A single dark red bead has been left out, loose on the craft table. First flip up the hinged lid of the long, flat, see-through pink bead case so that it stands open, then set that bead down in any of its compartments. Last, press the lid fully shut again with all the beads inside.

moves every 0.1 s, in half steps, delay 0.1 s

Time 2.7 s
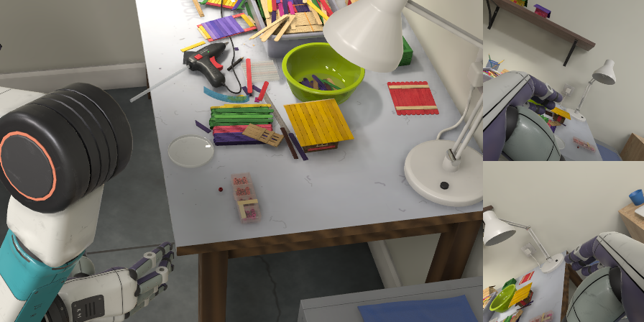C545 R466711421517527595599496484093t515490622i521603619m504605623r487605619l472601598e461629383 L386721533572525435430533436093t515510622i521397619m504395623r487394619l472398598e259699532

hold
Rm500499500
Ri498500500m500485501r500493502l500498501
Ri496500500m500461494r500464501l501481507
Ri495500500m501442477r501441485l504457503
Rm502447465r503437465l509439482
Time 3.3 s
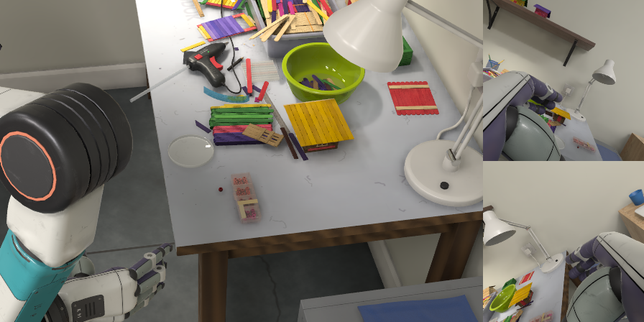C545 R466711421517527595599496484087t515490622i519603619m504580622r487585623l472592603e461629383 L386721533572526435430533436093t515510622i521397619m504395623r487394619l472398598e259699532

Rm502468470r505459461l509450468
Ri499500500r503483470
Rm501497493r501497490l503492483
Rr500499497l502498494
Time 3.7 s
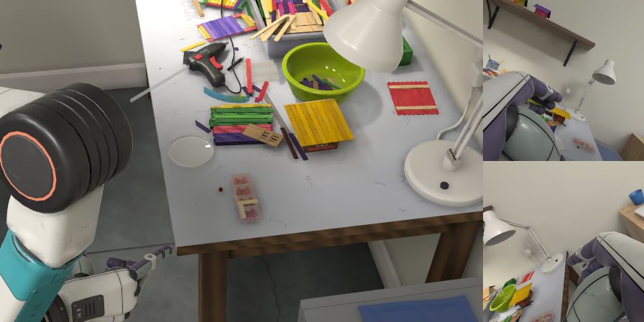C545 R466711421517527595599496484065t515490622i516603619m506537589r491532582l481534575e461629383 L386721533572525435430533436093t515510622i521397619m504395623r487394619l472398598e259699532

Rr500499497e496498493
Rr500499496l501499498e485494477
Rr500499498e481492470
Rr500500498e479492471
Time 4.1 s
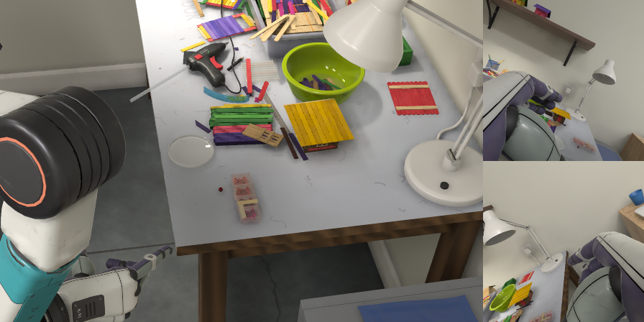C545 R466712421517527595599496484065t515490622i516603619m506537587r491531579l482532571e459629381 L386721533572525435430533436093t515510622i521397619m504395623r487394619l472398598e259699532

Re479492471
Re476494469
R499498498e477494471
Re477494473
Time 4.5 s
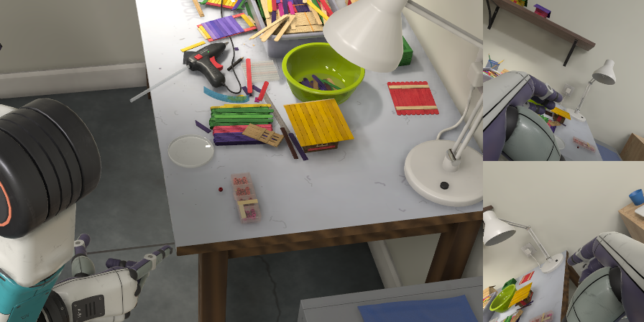C545 R466712421517527595599496484065t515490622i516603619m506537587r491531579l482532570e455627374 L386721533572525435430533436093t515510622i521397619m504395623r487394619l472398598e259699532

Re475496472
Re472498469
Re472498469
Re470498469
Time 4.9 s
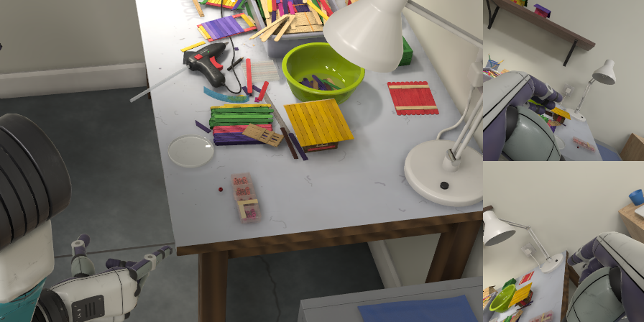C545 R466711421517527595599496484065t515490622i516603619m506537587r491532579l482532570e449626368 L386721533572525435430533436093t515510622i521397619m504395623r487394619l472398598e259699532

Re468500468
Re466502468
Re463502467
Re461504468
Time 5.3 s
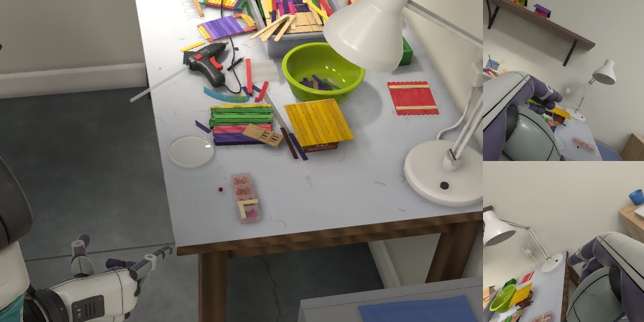C545 R466711421517527595599496484065t515490622i516603619m506537587r491532579l482532570e442627361 L386721533572525435430533436093t515510622i521397619m504395623r487394619l472398598e259699532

Rt500501500e461506468
R508504506498496501500t500504500i500496501e475504478
R522508512494490502500t500508500i500493502e492500494
R538516522488484503500t500510500i499491503
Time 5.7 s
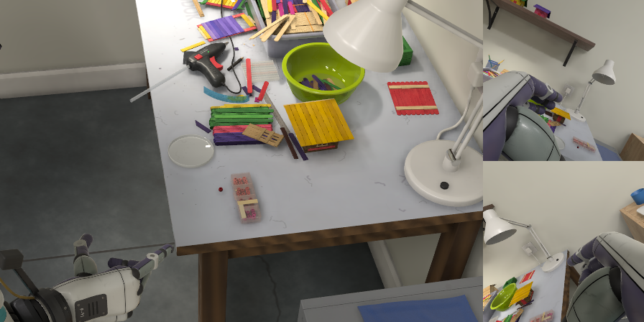C545 R467712422515528595599496486061t515492622i516601619m506537587r491532579l482532570e435628354 L386721533572525435430533436093t515510622i521397619m504395623r487394619l472398598e259699532

R551522533485478505500t500511499i499492502 L500498500
R562526540481474506500t500510495i499492500
R565528543478472504500t500511488i500491493
R566528547476474505500t500510487i500490488
